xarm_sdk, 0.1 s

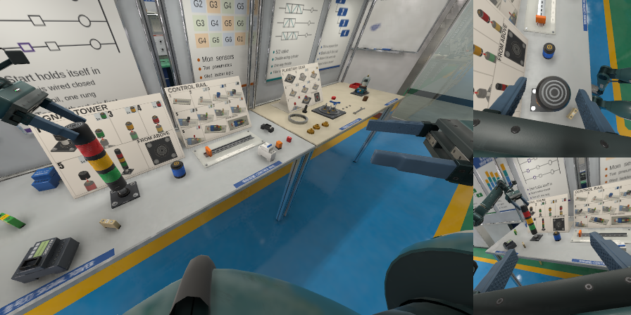R 285 -294 343, 65 74 -15, 75 -66 -4, 110. L 555 325 286, 15 -60 -79, -97 -26 1, 76. Base. Camera 113 -17 490, 75 -15 -64, -19 -98 0
right.set_servo_cartesian([285.0, -293.9, 342.9, -165.2, -81.3, 33.9])
right.set_gripper_position(850)
left.set_servo_cartesian([554.6, 325.2, 286.0, 179.3, -38.0, -74.5])
left.set_gripper_position(586)
base.move(0.0, 0.0, 0.0)

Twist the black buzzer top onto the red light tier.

right.set_servo_cartesian([284.8, -293.9, 342.9, -165.3, -81.3, 33.9])
left.set_servo_cartesian([537.3, 344.8, 319.9, 179.9, -38.2, -70.6])
base.move(-0.1, 0.0, 0.0)
